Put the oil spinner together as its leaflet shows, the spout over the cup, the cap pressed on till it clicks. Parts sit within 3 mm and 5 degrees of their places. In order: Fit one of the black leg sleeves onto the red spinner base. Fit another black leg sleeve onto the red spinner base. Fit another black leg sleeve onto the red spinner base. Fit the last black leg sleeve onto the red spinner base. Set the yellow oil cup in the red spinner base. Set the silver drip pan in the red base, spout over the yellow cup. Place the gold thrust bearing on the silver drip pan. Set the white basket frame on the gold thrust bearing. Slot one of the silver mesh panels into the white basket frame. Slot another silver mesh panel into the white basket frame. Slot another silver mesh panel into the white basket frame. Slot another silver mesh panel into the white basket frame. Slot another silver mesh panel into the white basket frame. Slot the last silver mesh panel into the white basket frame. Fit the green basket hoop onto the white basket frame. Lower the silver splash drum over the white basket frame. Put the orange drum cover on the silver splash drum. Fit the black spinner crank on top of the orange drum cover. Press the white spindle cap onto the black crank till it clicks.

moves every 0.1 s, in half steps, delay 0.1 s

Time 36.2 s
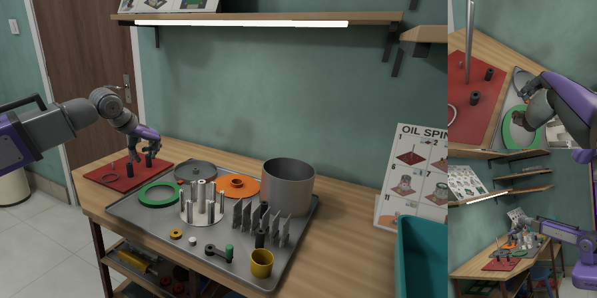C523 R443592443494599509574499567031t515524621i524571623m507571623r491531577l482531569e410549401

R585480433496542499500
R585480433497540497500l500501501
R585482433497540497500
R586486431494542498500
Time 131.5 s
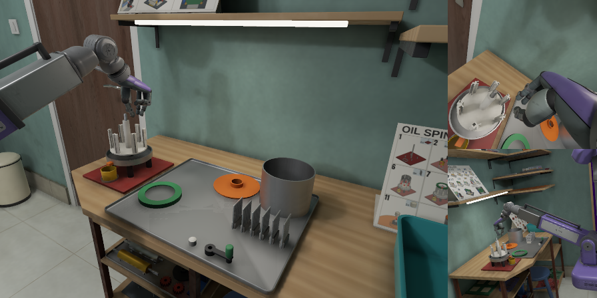C523 R435564464495600501565503576011t515534621i524561622m506561623r491532578l482532570e406523423

R602522428499538504500t501510497i499495499m500494498r500499496l501500498
R600522427501538504500t502518493i498490498m499490496l502499496
R601524425501538504500t499496501i500503500m500503501r500500501l500500501
R599522425499536504500r500500502
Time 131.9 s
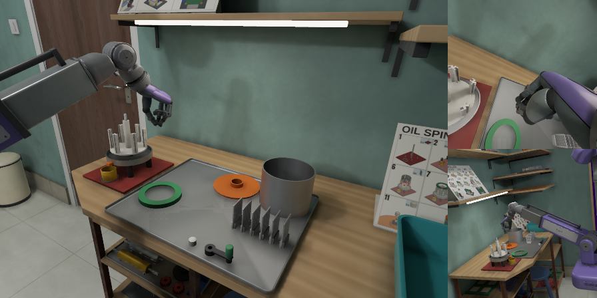C523 R453569452492600502580505560000t516544618i523556621m506555620r491531576l482531568e420527415

R597522424499536502500
R598522422499538502500
R596522422501538503500
R596520422501536503500
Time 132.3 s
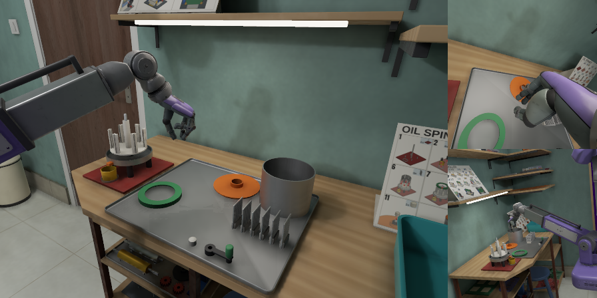C523 R474574435490599505593508535012t514534621i523561623m506561623r491531578l482532570e434530406

R596520422501536503500
R596520422499538502500
R596520422501538503500
R596518422501538503500
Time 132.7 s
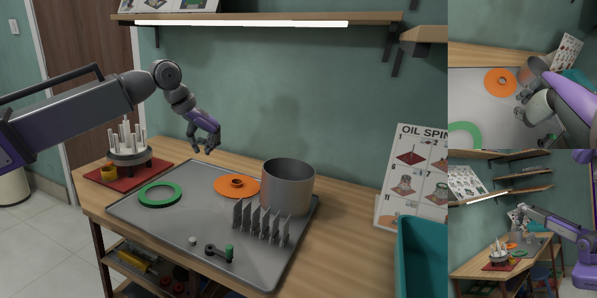C523 R491577422489599509599510514012t514534621i523561623m506561623r491531578l482532570e449533398

R596518422501536503500
R596518422501538503500
R594518421501538503500
R593516423502538501500
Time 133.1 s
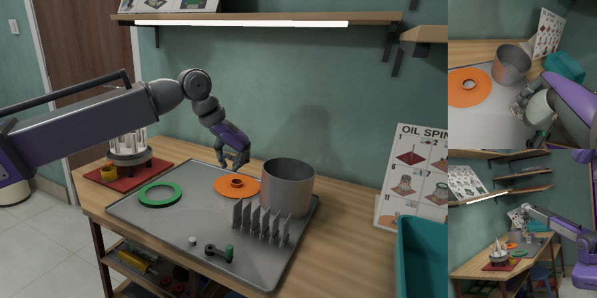C523 R512582404489598513598513485012t514534621i523561623m506561623r491531578l482532570e465535390

R594516421502538501500
R591516422502536501500
R587520427502534501500
R578524436502532501500
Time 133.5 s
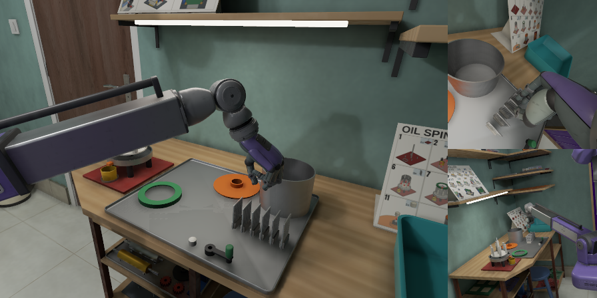C523 R530586390491598518592515463012t514534621i523561623m506561623r491531578l482532570e482538381

R564528446502528501500
R546532459503520499500
R530532475501512498500
R515524486501508498500
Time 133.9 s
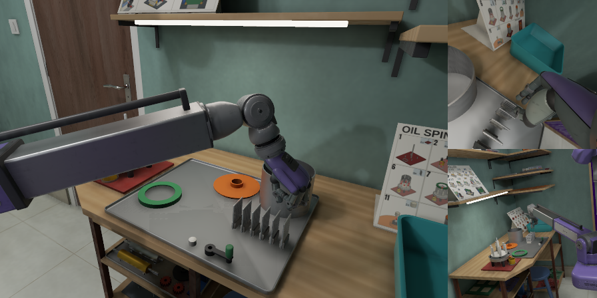C523 R539592383493598520586516452012t514534621i523561623m506561623r491531578l482532570e492543376

R506514494
hold
hold
hold
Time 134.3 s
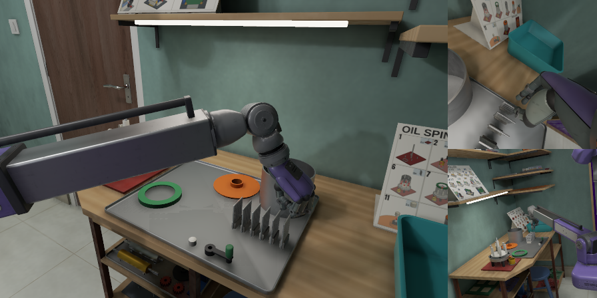C523 R540594382494598520585515450012t514534621i523561623m506561623r491531578l482532570e493545376

hold
hold
R497496501
R496496501
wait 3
R499506502500498500500
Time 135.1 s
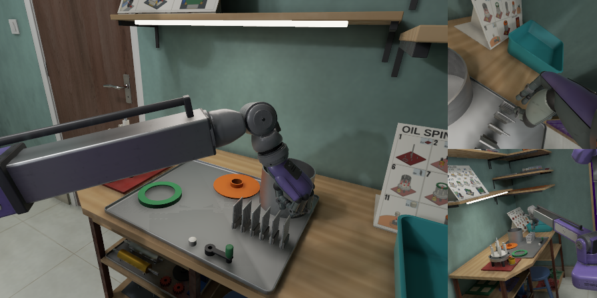C523 R540594382494598520586515451012t514534621i523561623m506561623r491531578l482532570e493545376

R501516503499496502500
R501528503499496502500
R503536503500494500500
R502536505
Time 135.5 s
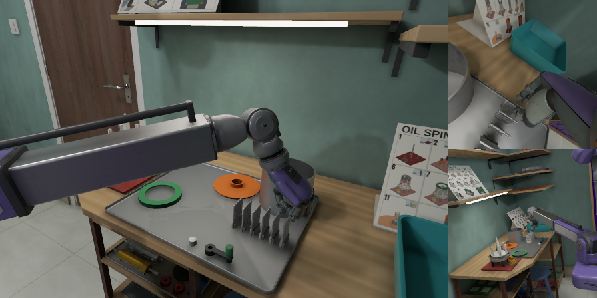C523 R540599383493598520587516453012t514534621i523561623m506561623r491531578l482532570e494550376

R501532504
R499522502
R500512500
R500504500
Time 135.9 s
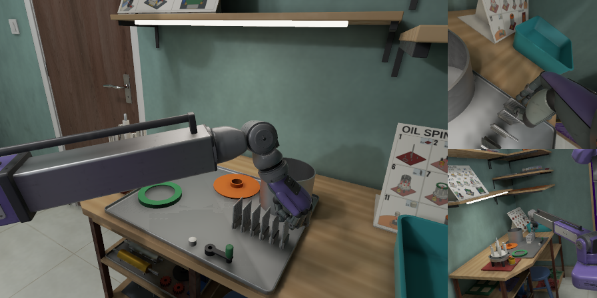C523 R541604383493598520587516454012t514534621i523561623m506561623r491531578l482532570e494554377

hold
hold
hold
Rt501506501i498492498m498492499
hold
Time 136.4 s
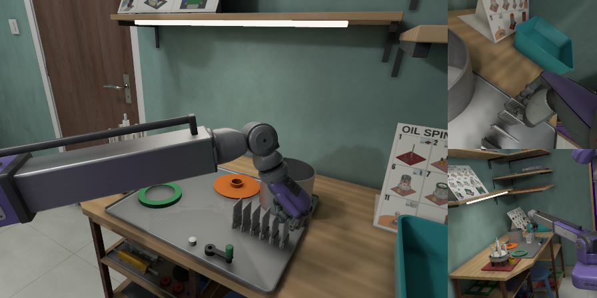C523 R541604384493598520587516454005t515536622i522557622m505557622r491531578l482532570e494555377

hold
hold
Rt501504499
Rt501505498i499498499m500498499
Rt501507497i498497499m500497499
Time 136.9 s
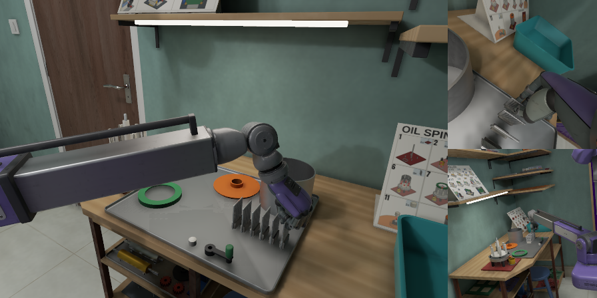C523 R541604384493598520587516454001t515539623i521554621m504554622r491531578l482532570e494555377

Rt500507497i498496499m500496499
Rt500507496i499495498
Rt501508496i501495498m501496498
Ri502495498
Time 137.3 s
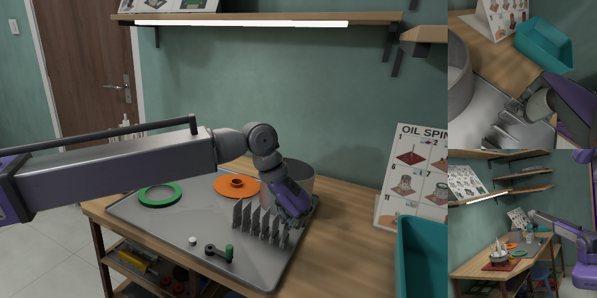C523 R541604384493598520587516454000t515539622i520553620m504553622r491531578l482532570e494555377

Rt501510497i502495499m501497497
hold
R498494499
R498488499
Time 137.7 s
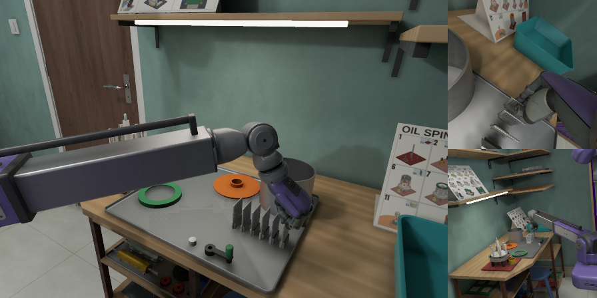C523 R541604384493598520587516454000t516539622i522553621m505554621r491531578l482532570e494554377

R498482499
R498478499
R498480499
hold
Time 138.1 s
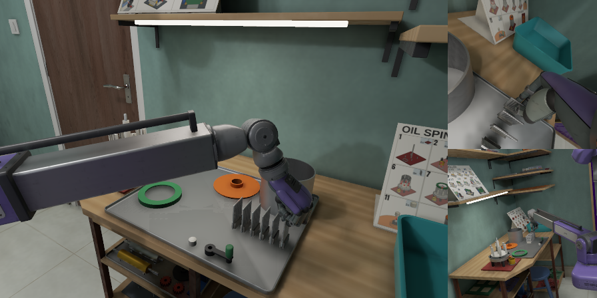C523 R541601384493598520587516454000t516539622i523553621m505553621r491531578l482532570e494552377

hold
hold
R498490499
R498478499
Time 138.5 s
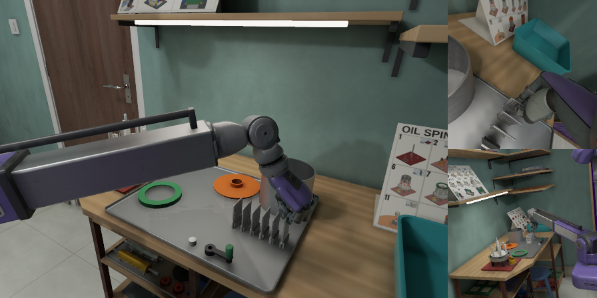C523 R541600384493598520587516454000t516539622i523553621m505554621r491531578l482532570e494551377

R496454501
R493432502500498500500
R487408506500496500500
R477394511500494500500
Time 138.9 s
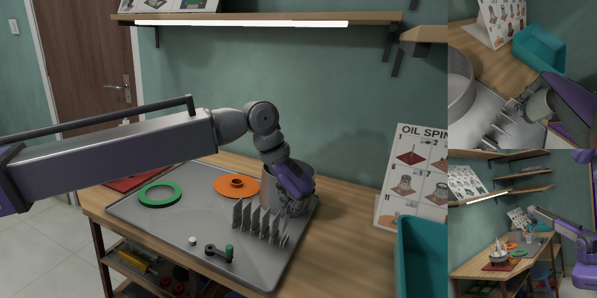C523 R539586384493598519588516455000t516539622i523553621m505554621r491531578l482532570e493541377

R461394520500490500500
R443404529500484500500
R426424542500480500500
R412444550500476500500
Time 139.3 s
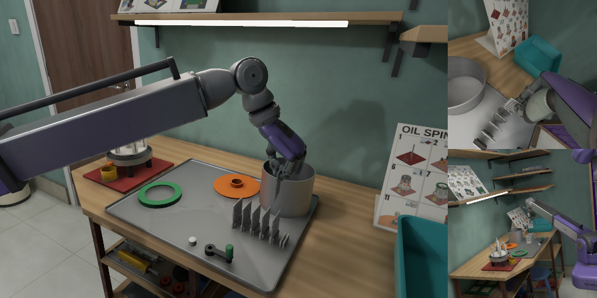C523 R527569391491598518592515465000t516539622i523553621m505554621r491531578l482532570e484525380

R403464557500472500500
R402476561502472501500
R402486567501472503500
R402490571501472503500
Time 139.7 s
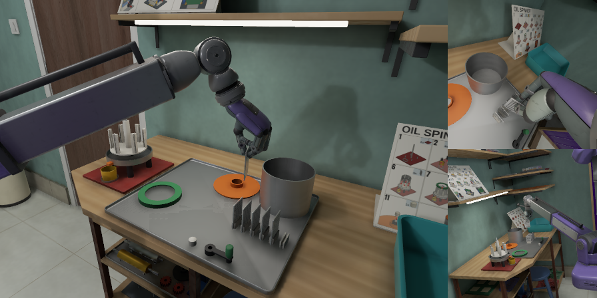C523 R511565402488598517597515481000t516539622i523553621m505554621r491531578l482532570e467521386

R403492576500472500500
R407492575502474501500
R410492580502474501500
R412492581501474503500
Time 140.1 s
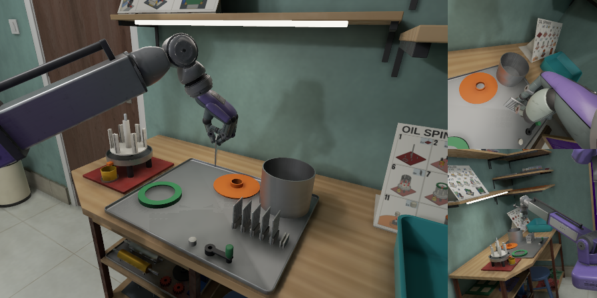C523 R490563419485598514599515501000t516539622i523553621m505554621r491531578l482532570e451520395

R413492584499474502500
R414492586502474501500
R417492585502474501500
R416490587502474501500
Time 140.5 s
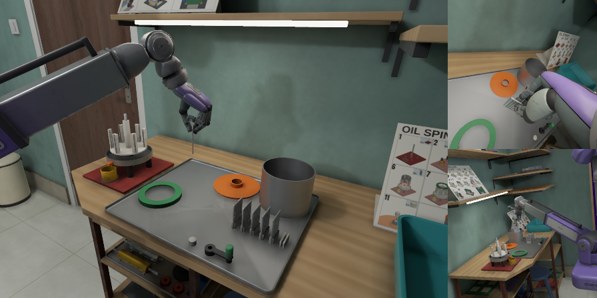C523 R475562434483598512598515516000t516539622i523553621m505554621r491531578l482532570e438519406

R416490587502474501500
R416488587502474501500
R417488585502474501500
R417486583502474501500
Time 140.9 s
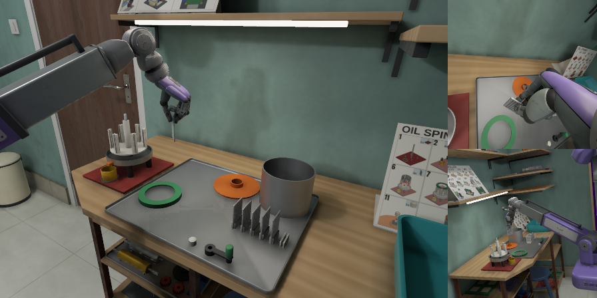C523 R457560453481598508592515535000t516539622i523553621m505554621r491531578l482532570e426518418

R417484585501474503500
R416484587501474503500
R417486585502474501500
R421488580502474501500
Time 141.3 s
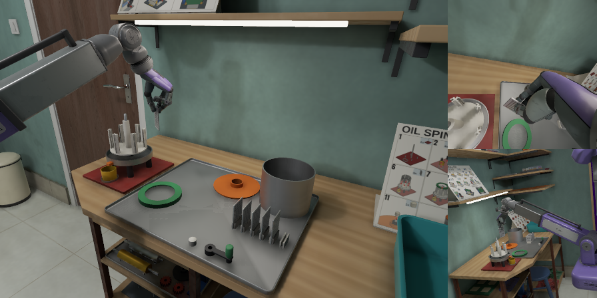C523 R440557470480598505585515551000t516539622i523553621m505554621r491531578l482532570e416515431

R427492574502476501500
R436498566502480501500
R448510551502484501500
R462520535502488501500
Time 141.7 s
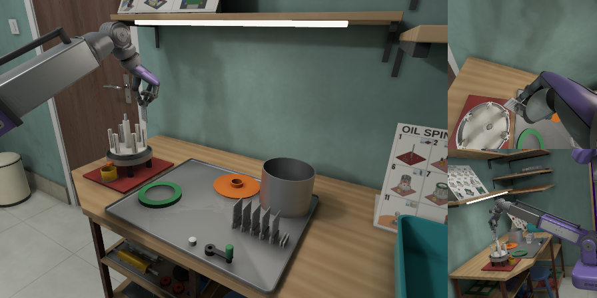C523 R428558483479598503577515562000t516539622i523553621m505554621r491531578l482532570e407515441

R478520520
R490514509500496500500
hold
R499502497
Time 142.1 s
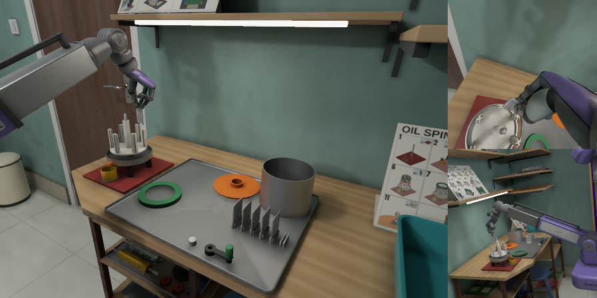C523 R426561485479598502575515564000t516539622i523553621m505554621r491531578l482532570e405518444

hold
hold
R501498498
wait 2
R503498497
hold
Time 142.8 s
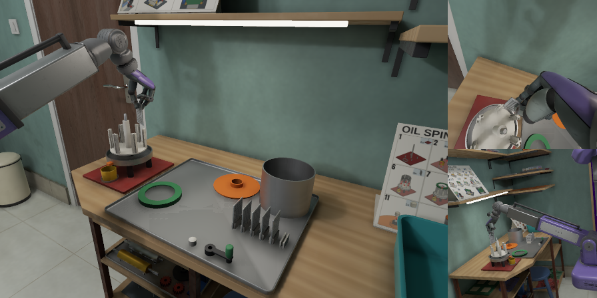C523 R426561485479598502575515564000t516539622i523553621m505554621r491531578l482532570e405518444

R501498496
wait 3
R499500497502502501500
R499502496503506499500
R499506496
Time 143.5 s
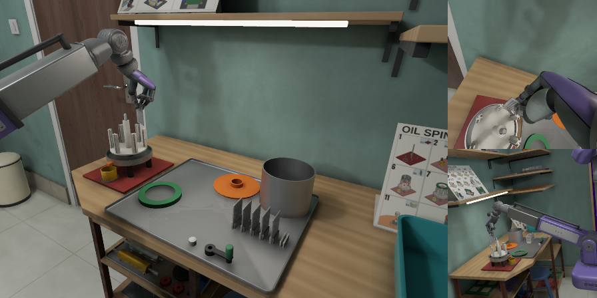C523 R426562485479598503576515563000t516539622i523553621m505554621r491531578l482532570e405519443

R499508496
R499508497
R499506497
R501504498
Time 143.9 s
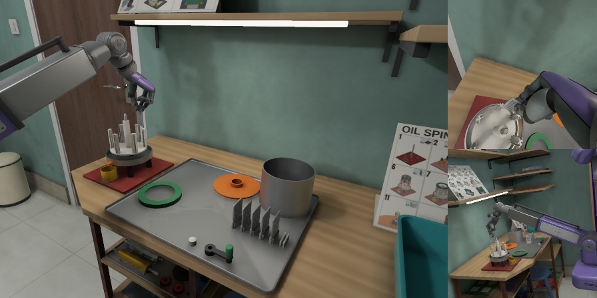C523 R426563485480598503577514562000t516539622i523553621m505554621r491531578l482532570e404521443

R501502498
R501502498
hold
hold
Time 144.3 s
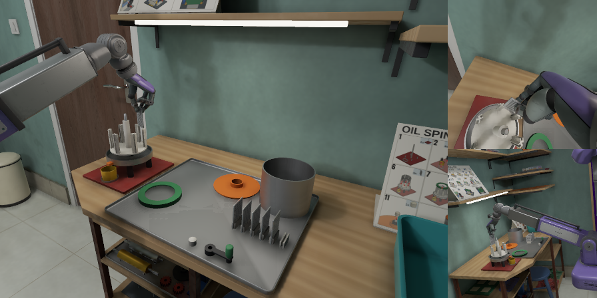C523 R426565485480598503577514562000t516539622i523553621m505554621r491531578l482532570e404522443

hold
R499504496500502500500
R499512496
R501526496500506500500
R502538494500510500500
